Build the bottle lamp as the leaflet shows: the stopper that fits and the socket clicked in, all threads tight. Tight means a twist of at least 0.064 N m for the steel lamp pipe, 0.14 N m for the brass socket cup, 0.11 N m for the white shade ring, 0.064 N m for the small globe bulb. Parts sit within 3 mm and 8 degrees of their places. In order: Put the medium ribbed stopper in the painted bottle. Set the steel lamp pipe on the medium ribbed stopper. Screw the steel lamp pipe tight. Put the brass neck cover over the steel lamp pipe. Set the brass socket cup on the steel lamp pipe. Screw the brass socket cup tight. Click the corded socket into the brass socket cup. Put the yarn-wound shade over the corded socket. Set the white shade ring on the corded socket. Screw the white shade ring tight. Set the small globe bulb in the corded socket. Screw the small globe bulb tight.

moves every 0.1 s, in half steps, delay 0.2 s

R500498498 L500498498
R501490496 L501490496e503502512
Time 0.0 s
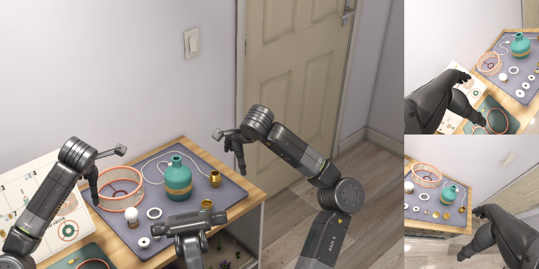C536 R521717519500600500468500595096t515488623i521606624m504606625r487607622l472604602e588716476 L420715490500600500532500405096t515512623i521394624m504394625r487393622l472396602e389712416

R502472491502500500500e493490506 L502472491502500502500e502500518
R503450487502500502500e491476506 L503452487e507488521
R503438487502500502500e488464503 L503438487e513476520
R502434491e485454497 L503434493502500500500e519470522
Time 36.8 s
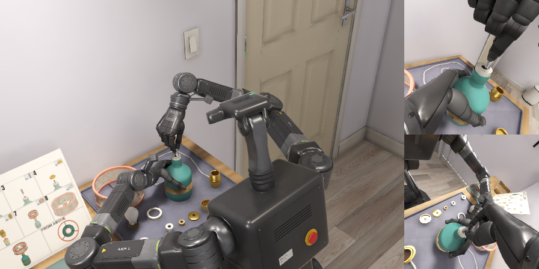C536 R473738562500600500450500413000t516537624i517555625m506545563r490543556l478542551e552720591 L476769563581557515517501402096t515511623i522395623m504401626r488400622l472401605e417751457

hold
R502490498
R502482498
hold
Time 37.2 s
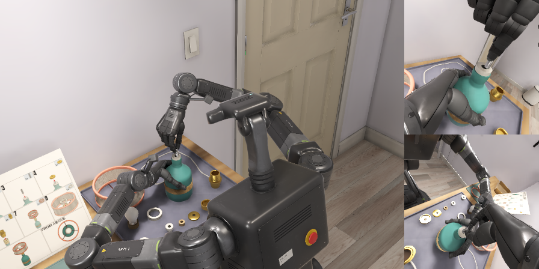C536 R473738562500600500450500413000t516537624i517555625m506545563r490543556l478542551e552720591 L476769563581557515518501402096t515510623i522394623m504401626r488400622l472401605e417751457

hold
Lt500497500i499503501m500507500r500502500
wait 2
Lr500503501
R502500502
R502504502
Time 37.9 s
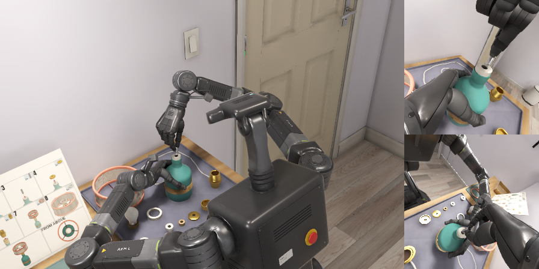C536 R473736562500600500450500413000t516537624i517555625m506545563r490543556l478542551e552719591 L476769563581557515517501402096t515509623i521395623m504401626r488400622l472401605e417751457

R502508502
R502508500
R502508500
R502508498
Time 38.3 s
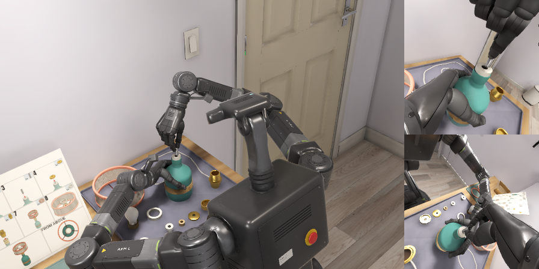C536 R473737562500600500450500413000t516537624i517555625m506545563r490543556l478542551e552720591 L476769563581557515517501402096t516509622i521395623m504401626r487400622l472401605e417751457

R503508497
R502498500 L502498500500500500500
hold
R502498500
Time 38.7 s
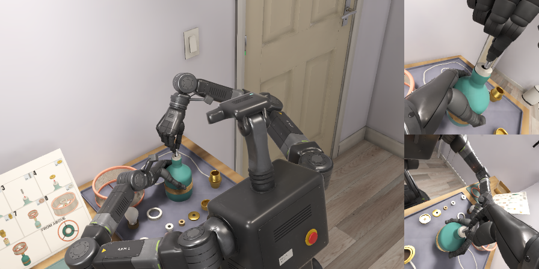C536 R473738562500600500450500414000t516537624i517555625m506545563r490543556l478542551e552721591 L476769563581557515517501402096t515509622i521395623m504401626r487400622l472401605e417751457

hold
hold
hold
R503490497
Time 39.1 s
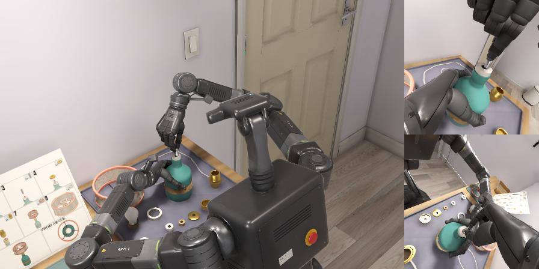C536 R473738562500600500450500413000t516537624i517555625m506545563r490543556l478542551e552721591 L476769563581557515517501402096t516509622i521395623m504401626r487400623l472401605e417751457

R503484497
R502484498
hold
R502496500
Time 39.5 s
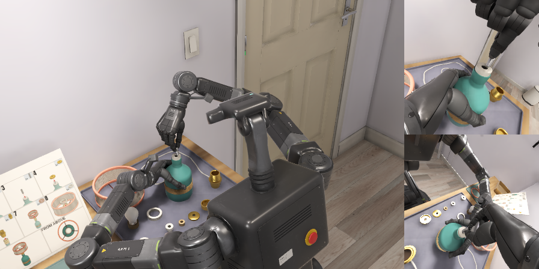C536 R473736562500600500450500413000t516537624i517555625m506545563r490543556l478542551e552720591 L476769563581557515517501402096t516509622i521395623m504401626r487400623l472401605e417751457

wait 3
R502500500500500502500t501513496
R502504500
R502506500
R502508500
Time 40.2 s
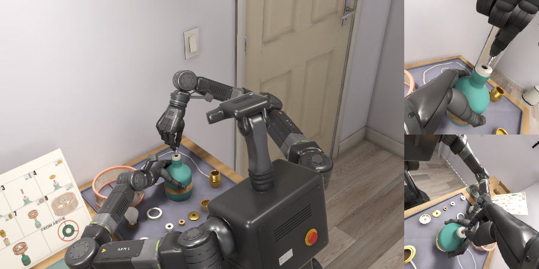C536 R473736562500600500450500413000t516537624i517555625m506545563r490543556l478542551e552720591 L476769563581557515517501402096t516509622i521395623m504401626r487400623l472401605e417751457

R502510498
R502510498
R502508500
R502498500
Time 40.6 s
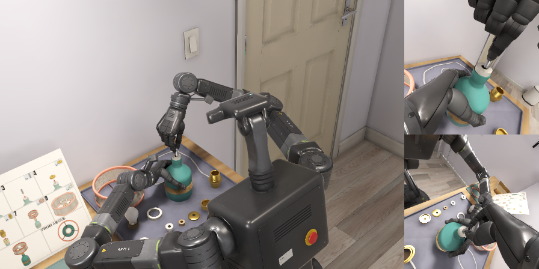C536 R473738562499600500450500413000t515537624i517555625m506545563r490543556l478542551e552721591 L476769563581557515517501402096t516509622i521395623m504401626r487400623l472401605e417751457

hold
hold
hold
hold
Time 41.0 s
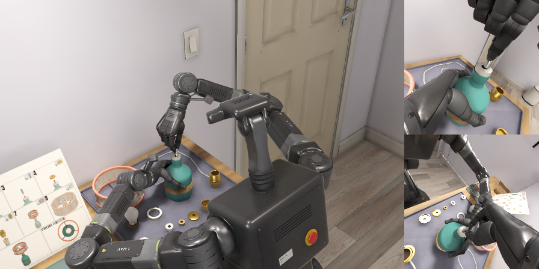C536 R473738562499600500450500413000t515537624i517555625m506545563r490543556l478542551e552721591 L476769563581557515517501402096t516509622i521395623m504401626r487400623l472401605e417751457

hold
R502490500
R502482498
hold
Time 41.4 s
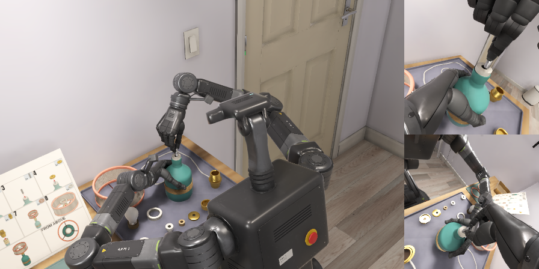C536 R473738562499600500450500413000t515537624i517555625m506545563r490543556l478542551e552721591 L476769563581557515517501402096t516509622i521395623m504401626r487400623l472401605e417751457

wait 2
Li499504501r501502500
R502500502
R502502502
R502504502
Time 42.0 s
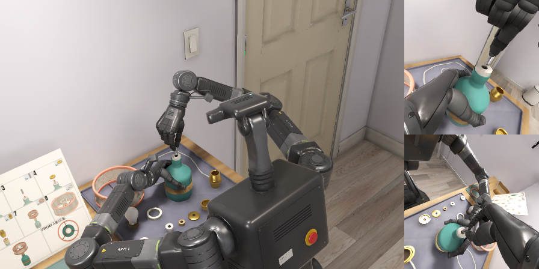C536 R473736562499600500450500413000t515537624i517555625m506545563r490543556l478542551e551720591 L476769563581557515517501402096t516509622i521395623m504401626r488400622l472401605e417751457

R502506500
R502510500
R502510500
R502508500
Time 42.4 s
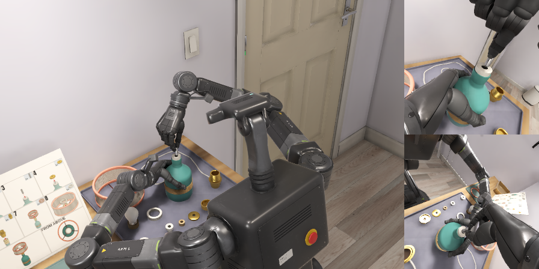C536 R473737563499600500450500413000t515537624i517555625m506545563r490543556l478542551e552721591 L476769563581557515517501402096t516509622i521396623m504401626r488400622l472401605e417751457

R502498500
hold
hold
hold
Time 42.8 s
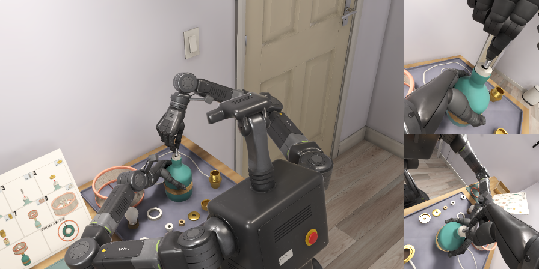C536 R473738563499600500450500413000t515537624i517555625m506545563r490543556l478542551e552721591 L476769563581557515517501402096t516509622i521396623m504401626r488400622l472401605e417751457

hold
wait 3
R500498500t503513495
R500500500
R500504500
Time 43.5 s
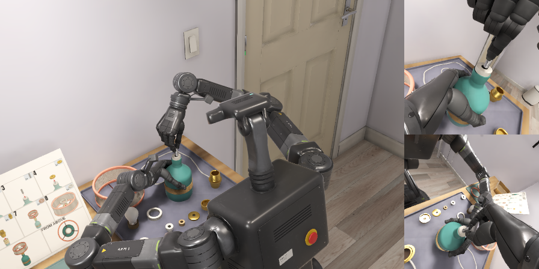C536 R473738563499600500450500413000t515537624i517555625m506545563r490543556l478542551e552721591 L476769563581557515517501402096t516509622i521396623m504401626r488400622l472401605e417751457

R502506498
R502508500
R502498500
hold
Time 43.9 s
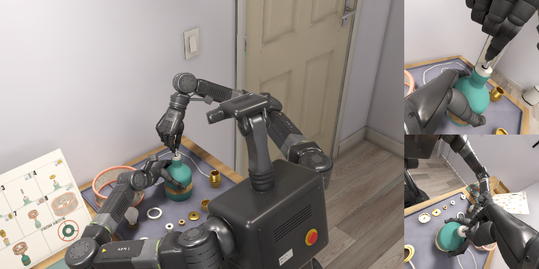C536 R473738563499600500450500413000t516537623i517555625m506545563r490543556l478542551e552722591 L476769563581557515517501402096t516509622i521396623m504401626r488400622l472401605e417751457

hold
hold
hold
hold
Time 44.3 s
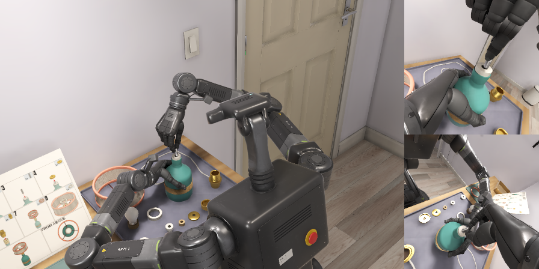C536 R472738563499600500450500413000t516537623i517556625m506545563r490543556l478542551e551722591 L476769563581557515517501402096t516509622i521396623m504401626r488400622l472401605e417751457

R502496500
R502494500 Li500502501r500503500
hold
R500494498
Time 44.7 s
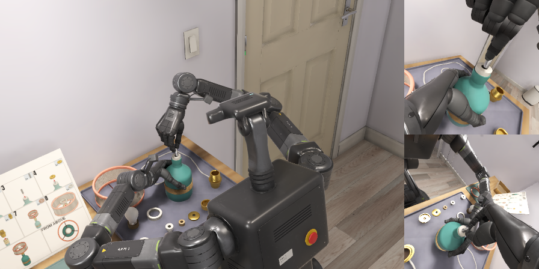C536 R473738563500600500450500413000t516537623i517556625m506545563r490543556l478542551e551721591 L476769563581557515517501402096t516509622i521396623m504401626r488400622l472401605e417751457

hold
hold
hold
hold
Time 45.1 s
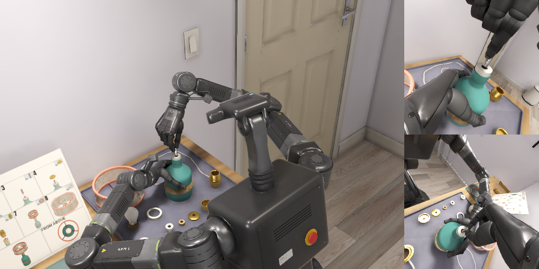C536 R472737563499600500450500413000t516537623i517555625m506545563r490543556l478542551e551721591 L476769563581557515517501402096t516509622i521394623m504401626r488400622l472401605e417751457

R502502500
R502504500
R502506500
R502506500
R502506500
hold
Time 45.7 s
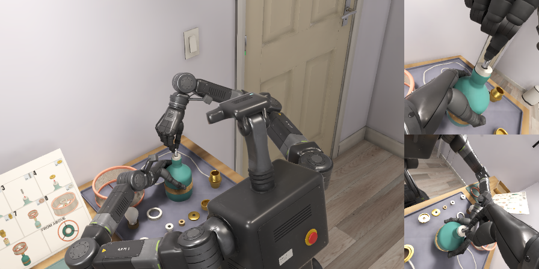C536 R472738563499600500450500413000t516537623i517556625m506545563r490543556l478542551e551722591 L476769563581557515517501402096t516509622i521394623m504401626r488400622l472401605e417751457

R502502500
R502502500
Rt501512496
hold
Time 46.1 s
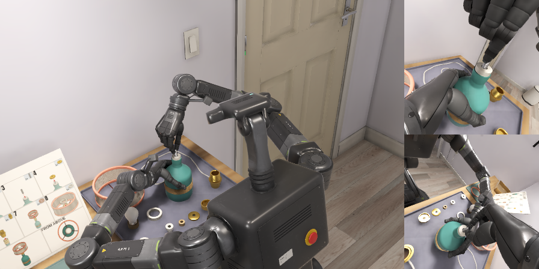C536 R472739563499600500450500413000t516537623i517556625m506545563r490543556l478542551e551722591 L476769563581557515517501402096t516509622i521394623m504401626r488400622l472401605e417751457

hold
hold
R502500500
R503502497
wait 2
R502500500
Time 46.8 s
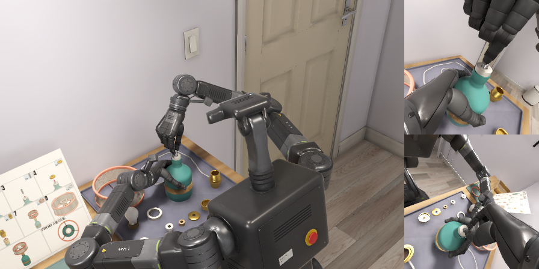C536 R472740563499600500450500414000t516537624i517555625m506545563r490543556l478542551e552723591 L476769563581557515517501402096t516509622i521394623m504401626r488400622l472401605e417751457

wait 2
R502500500502528500500
R502500502502558500500
R504500501500576500500
R504500501498578500500e554482513
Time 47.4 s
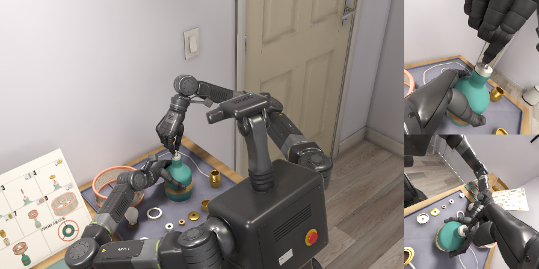C536 R472740563500600501441500419000t516537624i517555625m506545563r490543556l478542551e553723591 L476769563581557515517501402096t516509622i521394623m504401626r488400622l472401605e417751457

R504500501498578500500
R504498501500578500500
R504500501500578500500
R504500501500576502500
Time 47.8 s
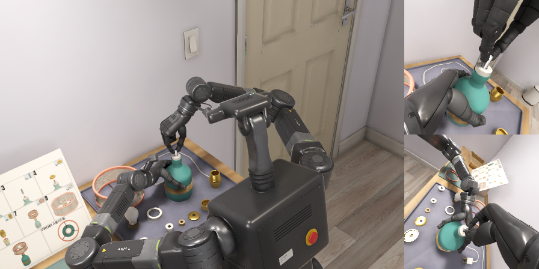C536 R473740563500600500408500460000t516537624i517555625m506545563r490543556l478542551e563719594 L476769563581557515517501402096t516509622i521394623m504401626r488400622l472401605e418751457

R504500501500576502500
R504498499500576500500e494462493
R504498499500578500500
R504500499500578500500
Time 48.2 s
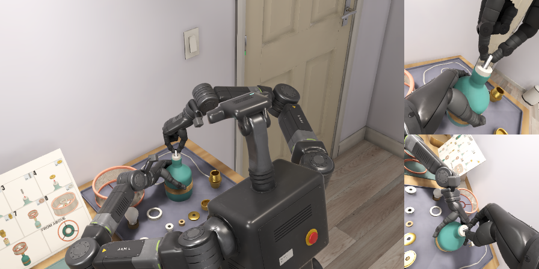C536 R473740564500600501401499511000t516537624i517555625m506545563r490543556l478542551e566714594 L476769563581557515517501402096t516509622i521394623m504401626r488400622l472401605e418751457

R504500499500578500500
R504500499498578500500e452460476
R503500497498578500500
R503500497500578500500
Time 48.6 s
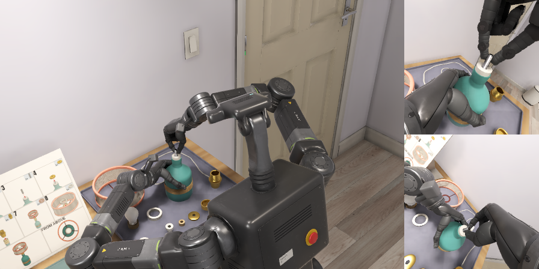C536 R474740564500600501419500559000t516537624i517555625m506545563r490543556l478542551e561706591 L476769563581557515517501402096t516509622i521394623m504401626r488400622l472401605e418751457

R503500497500578500500e446448461 Le500498502
R503500495500578500500e454426449
R503500497500578500500e459412437
R503500497500578498500e458420432
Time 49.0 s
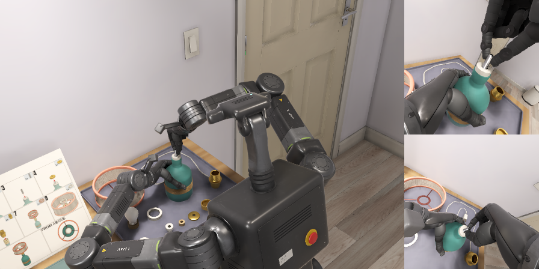C536 R474740563499600500460499591000t515536624i517555625m506545563r490543556l478542551e551699586 L476769563581557515517501402096t516509622i521394623m504401626r488400622l472401605e417751457

R503500497498576500500e458432430
R502500498498576500500e456448432
R502500498500576500500e455464436
R501500496500578500500e453474437
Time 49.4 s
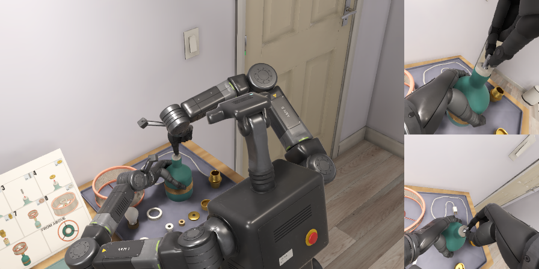C536 R474740563500600500511500599000t515537624i517555625m506545563r490543556l478542551e543682573 L476769563581557515517501402096t516509622i521394623m504401626r488400622l472401605e417751457

R502500498500576500500
R502500498500570500500t502510497i501491497
R502500498498544500500t501503499i500497499
R502500500498516500500t500499500i500501500
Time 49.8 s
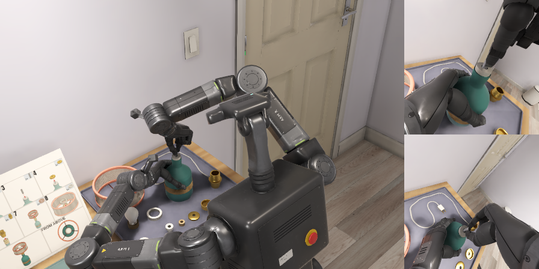C536 R474740562500600501559499580000t515536624i517555625m506545563r490543556l478542551e535677561 L476769563581557515517501402096t516509622i521394623m504401626r488400622l472401605e417751457

Rt500499500i500501500
Rt500498500i500502500
Rt501498500i500502500
Rt501497500i500503500
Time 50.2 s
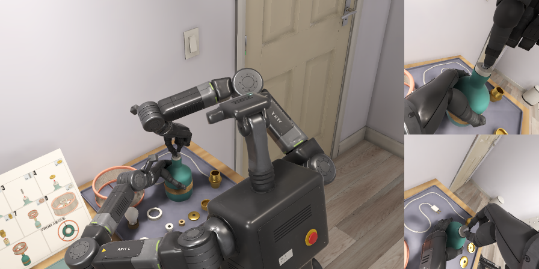C536 R474740562500600500569500572001t514534624i517556625m506545563r490543556l478542551e532678560 L476769563581557515517501402096t516509622i521394623m504401626r488400622l472401605e417751457

Rm500500501
R502498500500476502500t500499500i499503500m500500502r500500503l500499501e512486497
R502498500500434502500i499503500m500499507r500498506l501498505e536470504
R504496501502402500500m500497506r500496505l500499504
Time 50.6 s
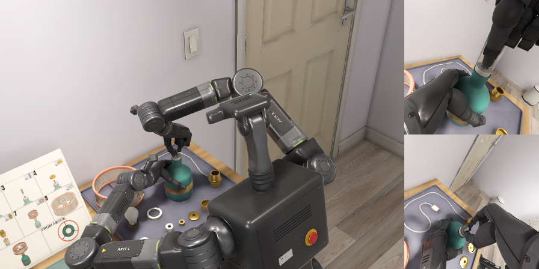C536 R474740562500600500569500573006t515532624i517559625m506545563r490543556l478541551e532679560 L476769563581557515517501402096t516509622i521394623m504401626r488400622l472401605e417751457

R504494501502388500500m500499506r500498505l501499506
R502496502500386500500t500499500m500501504r500501503
R500496500500386500500m500501504r500501503l501499504
R500498500500388500500i499500500r500500502l500500502
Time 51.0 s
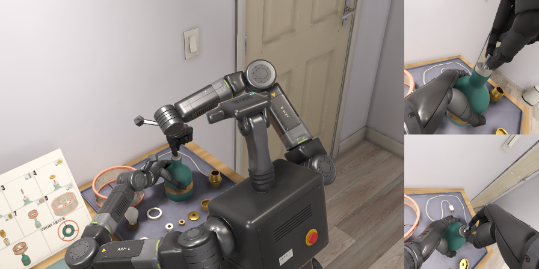C536 R474740563500600500510500599006t515532624i516562625m507543570r490540563l478539557e541674564 L476769563581557515517501402096t516509622i521394623m504401626r488400622l472401605e418751457

R502498500500388500500
R502498500500386500500m500500501r500499501e589550566
R502496500500384502500
R500496500500388502500
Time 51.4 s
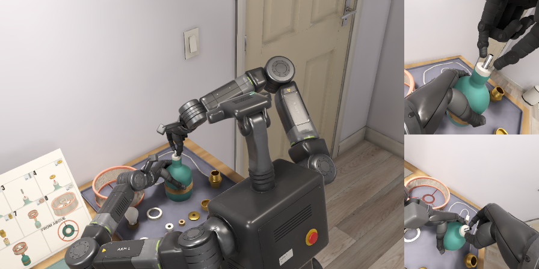C536 R474740562501600500438500579007t515531624i515562625m507544574r490541565l478539559e557679577 L476769563581557515517501402096t516509622i521394623m504401626r488400622l472401605e418751457

R500496500500392500500e547570547
R500498500500396500500e521580540
R498496498500398500500e495604540
R500500500500396500500e469620536
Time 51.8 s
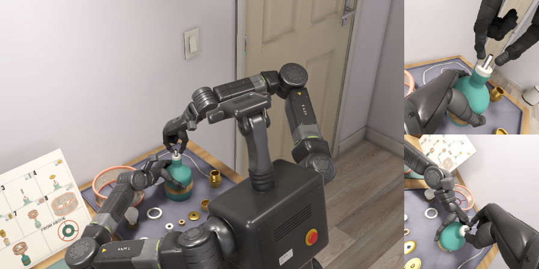C536 R473739562500600501401500515007t515531624i515562625m507544574r490540566l478539559e570691587 L476769563581557515517501402096t516509622i521394623m504401626r488400622l472401605e417751457

R500498502500392500500
R502500500500388500500t500502500i500498500
R501498496500384500500t500504500i500496500
R501498496500386500500e407522478
